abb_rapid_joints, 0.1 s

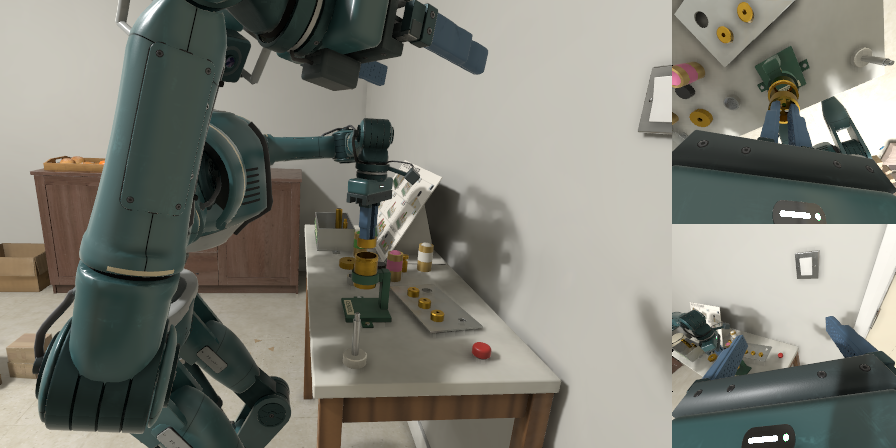R joints 11 68 63 115 -70 88 -6, 328 -415 1254, 84 50 -21, 52 -86 5, 110. L joints 92 18 -81 107 -84 98 51, 367 6 962, -1 -2 -100, -64 -77 2, 13. Torso joints 330. Base. Camera 219 -813 1208, 9 96 -26, 100 -9 4
T_ROB_R: MoveAbsJ [10.8,67.7,62.8,114.7,-70.4,88.0,-5.9], vmax, fine, tool0;
T_ROB_R: g_MoveTo 110.0;
T_ROB_L: MoveAbsJ [92.5,17.9,-80.6,107.4,-83.9,98.0,50.6], vmax, fine, tool0;
T_ROB_L: g_MoveTo 12.5;
Set_torso [329.6];
Set_base [0.0,0.0,0.0];

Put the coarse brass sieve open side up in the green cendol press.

T_ROB_L: MoveAbsJ [91.6,17.8,-81.3,107.3,-84.9,97.2,50.4], vmax, fine, tool0;
T_ROB_L: g_MoveTo 15.0;
Set_base [-0.1,0.1,0.0];
